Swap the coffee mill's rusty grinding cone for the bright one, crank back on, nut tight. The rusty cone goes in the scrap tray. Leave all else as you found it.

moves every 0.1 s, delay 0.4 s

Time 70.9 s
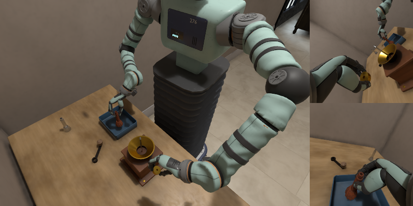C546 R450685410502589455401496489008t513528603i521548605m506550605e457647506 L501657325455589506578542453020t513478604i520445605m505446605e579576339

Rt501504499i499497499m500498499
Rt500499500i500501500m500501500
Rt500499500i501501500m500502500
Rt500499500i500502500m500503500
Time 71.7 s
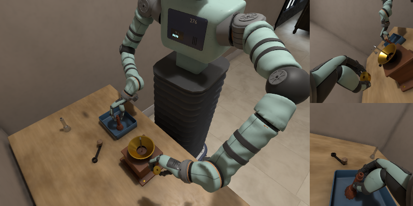C546 R450691410501590456401496489011t514526604i521550606m506551605e457647504 L501657325455589506578542453020t513478604i520445605m505446605e578576339

R500487507t499490500i498517498
R500480509i498508500
R499472512i499500501e497497509
R496467513501501500500e495496508
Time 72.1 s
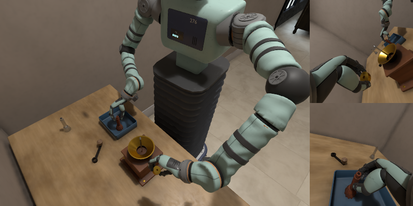C546 R450691410501590456401496489018t513524604i522554606m506554605e457647505 L501657325455589506578542453020t513478604i520445605m505446605e578576339

R485470509503502500500t500499501
R472477503506503500500
R457487496509504500500i500499500
R447495490512506499500e480490473
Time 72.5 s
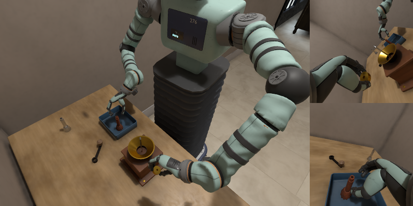C546 R450682414501590456401496489040t513514604i520569605m506565605e457646509 L501657325455589506578542453020t513478604i520445605m505446605e579576339

R443498488513507499500e477487468
R442498488513506499500
R442499488513506500500
R442499488512506500500
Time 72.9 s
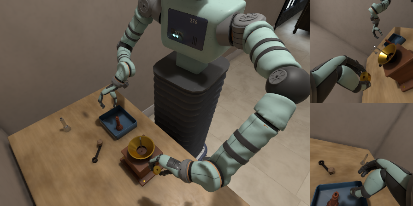C546 R438673415500593464400497493040t512513605i520566605m506565605e453644506 L501657325455589506578542453020t513478604i520445605m505446605e578576339

R445500489511506500500
R449501491510505500500e483475464
R457504494507504501500e487477471
R467507497503502501500
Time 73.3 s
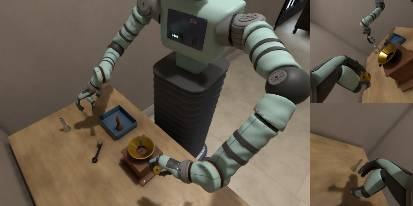C546 R412673410499599484400500502040t512513605i520566605m506565605e443638491 L501657325455589506578542453020t513478604i520445605m505446605e579576339

R479506499
R488504501500500501500
hold
R500500501
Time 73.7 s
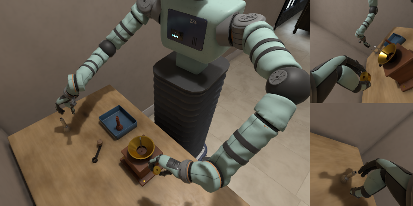C546 R390675406500600499401500510040t512513605i520566605m506565605e437628476 L501657325455589506578542453020t513478604i520445605m505446605e579575339

hold
hold
R497500502t500502500i500498500m500499501
R493503504t500505499m500499500
